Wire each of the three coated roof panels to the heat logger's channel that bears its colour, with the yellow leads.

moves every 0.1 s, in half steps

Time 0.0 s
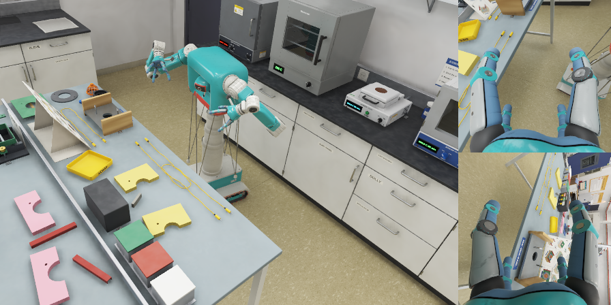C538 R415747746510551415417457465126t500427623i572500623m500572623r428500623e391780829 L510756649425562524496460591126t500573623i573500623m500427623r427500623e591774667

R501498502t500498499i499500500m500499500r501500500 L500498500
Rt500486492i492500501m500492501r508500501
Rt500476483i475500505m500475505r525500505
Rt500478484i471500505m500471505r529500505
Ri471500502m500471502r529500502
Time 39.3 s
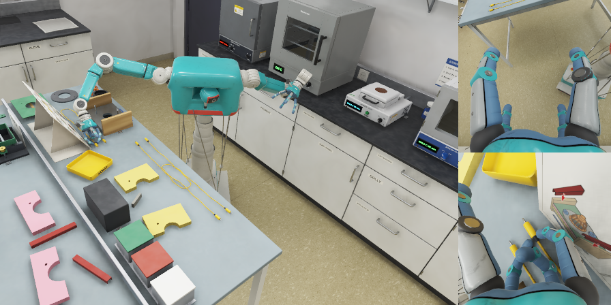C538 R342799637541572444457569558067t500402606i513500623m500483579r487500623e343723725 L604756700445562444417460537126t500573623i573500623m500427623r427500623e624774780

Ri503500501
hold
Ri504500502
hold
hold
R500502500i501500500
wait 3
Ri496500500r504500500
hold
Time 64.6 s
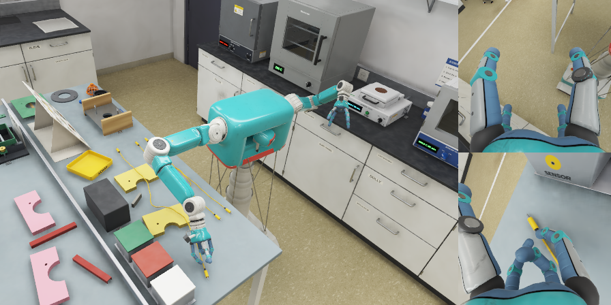C538 R501793452524572434476570568067t500402606i511500623m500483579r489500623e445732541 L677756662482562423409460489126t500573623i573500623m500427623r427500623e653774741

R508528481501506502500
R505520486
R502510496500502500500
R500502500
hold
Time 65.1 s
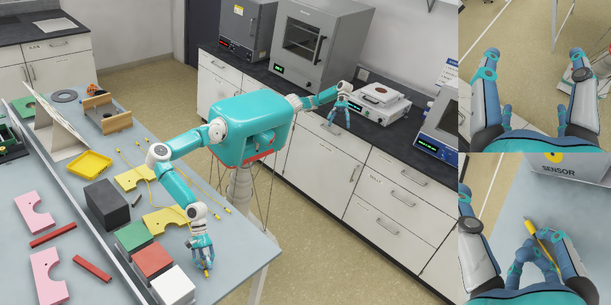C538 R502797449522572434477569568067t500402606i511500623m500483579r489500623e447737538 L677756662482562423409460489126t500573623i573500623m500427623r427500623e653774741

hold
hold
R499502498
R500508497
R502510496
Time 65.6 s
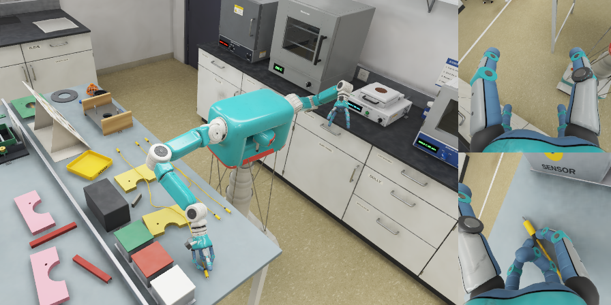C538 R502798449522572434477569568067t500402606i511500623m500483579r489500623e447738538 L677756662482562423409460489126t500573623i573500623m500427623r427500623e653774741

R500506497
R502502496
R501500494
Rr499500500
Ri501500500r498500500
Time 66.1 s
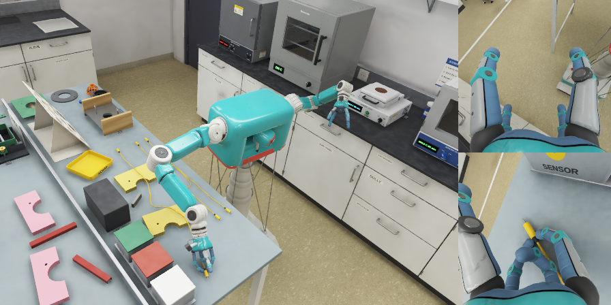C538 R503799448522572434477569568067t500402606i511500623m500483579r489500623e447739537 L677756662482562423409460489126t500573623i573500623m500427623r427500623e653774741

R500500500i502500500
Ri503500500r497500501
hold
Ri503500501r497500502
Ri494500500r506500500
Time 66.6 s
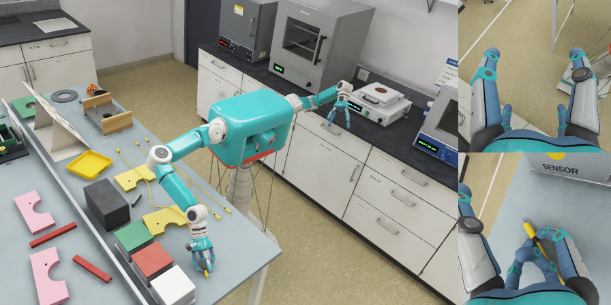C538 R503799448522572434477569568067t500402606i513500623m500483579r489500623e448739537 L677756662482562423409460489126t500573623i573500623m500427623r427500623e653774741

Ri494500500
hold
Rr506500499
Rr507500499
Rr508500498
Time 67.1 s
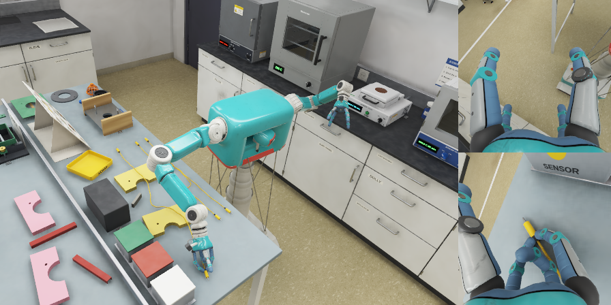C538 R503799448522572434477570568067t500402606i510500624m500483579r493500624e448739537 L677756662482562423409460489126t500573623i573500623m500427623r427500623e653774741

Rr509500495
Rr507500496
Rr503500497
Rr502500498
Rr500500499
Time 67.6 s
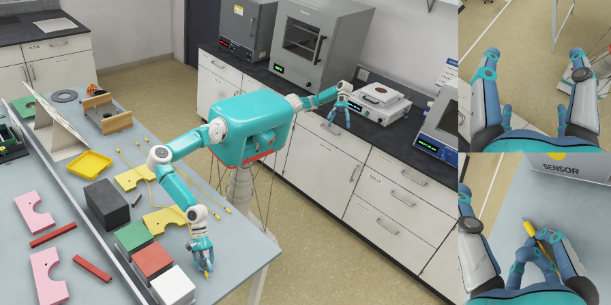C538 R503799448522572434477570568067t500402606i509500624m500483579r493500623e448739537 L677756662482562423409460489126t500573623i573500623m500427623r427500623e653774741

Rr501500498
Rr502500498
Rr504500497
Rr507500496
Rr509500495
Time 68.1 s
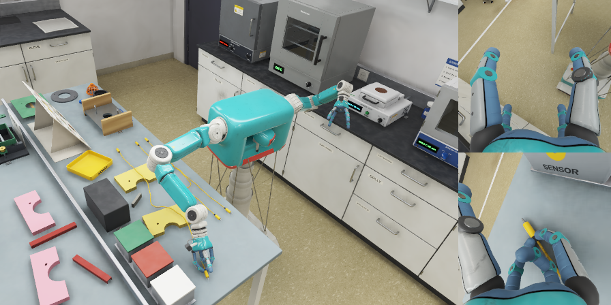C538 R503799448522572434477570568067t500402606i509500624m500483579r493500622e448739537 L677756662482562423409460489126t500573623i573500623m500427623r427500623e653774741

Rr510500496
hold
Rr508500497
Rr508500496
R497500500
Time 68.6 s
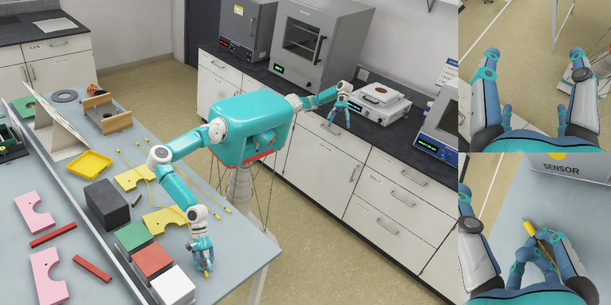C538 R503799448522572434477570568067t500402606i510500624m500483579r495500623e448739537 L677756662482562423409460489126t500573623i573500623m500427623r427500623e653774741

R497498500r508500495
R499494498r507500495
R499490498r506500496
R500486500
Rr497500502
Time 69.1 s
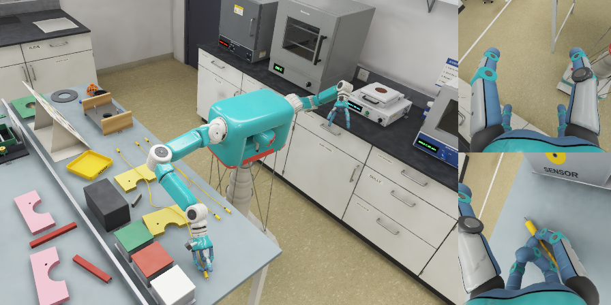C538 R503797448522572434477569569067t500402606i510500624m500483579r498500620e447739537 L677756662482562423409460489126t500573623i573500623m500427623r427500623e653774741

R500494500r494500503
Rr496500502
hold
hold
Rr501500500
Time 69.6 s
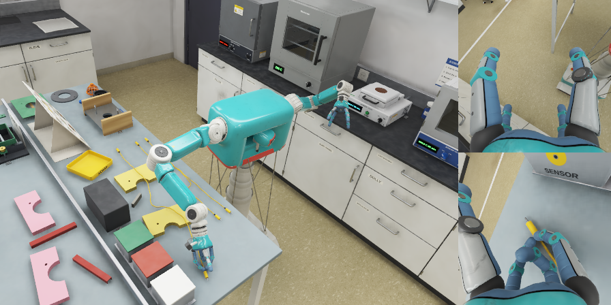C538 R503797448522572434477569568067t500402606i507500623m500483579r494500622e447738537 L677756662482562423409460489126t500573623i573500623m500427623r427500623e653774741

Ri506500500r494500500
hold
hold
Ri505500501r494500501
hold
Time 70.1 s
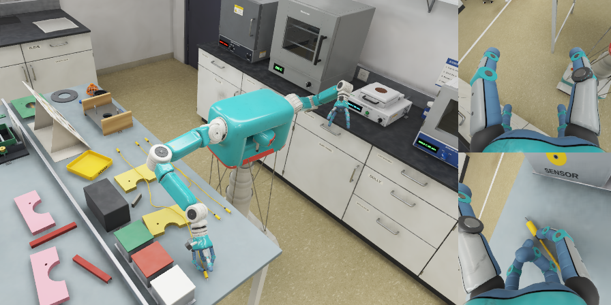C538 R503797448522572434477569568067t500402606i514500623m500483579r488500623e447738537 L677756662482562423409460489126t500573623i573500623m500427623r427500623e653774741

Ri502500500
hold
hold
hold
hold
